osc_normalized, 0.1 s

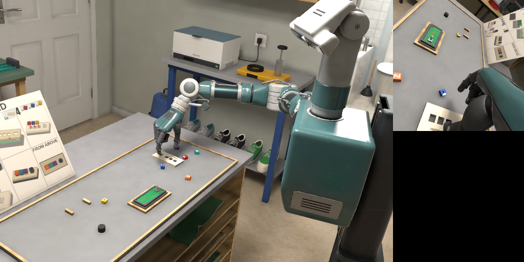R 535 -318 72, -1 2 -100, 46 89 1, 40, tips 15 9 125, 15 84 125, 6 44 74, -10 40 66, -21 39 60. Base. Camera 90 878 762, 25 -87 -43, -95 -31 8

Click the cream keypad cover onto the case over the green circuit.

[0.010, -0.037, -0.014, 0.002, -0.005, 0.066, 0.16, 0.000, 0.000, 0.000, 0.000, 0.000, 0.000, 0.000, 0.000, 0.000, 0.000, 0.000, 0.000, 0.000, 0.000, 0.000, 0.000, 0.000, 0.000]
